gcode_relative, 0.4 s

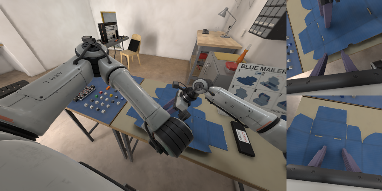R 531 62 19, 0 49 -87, 100 1 0, 59. L 357 71 50, 40 23 -89, -22 -92 -33, 50. Base. Camera 144 32 475, 68 29 -67, 40 -92 0

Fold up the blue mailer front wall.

T1 G91 G1 X0.0 Y0.0 Z0.0 A0.0 B0.0 C0.0 S60.0
T2 G91 G1 X29.0 Y7.3 Z4.5 A-5.0 B1.6 C-32.9 S50.0
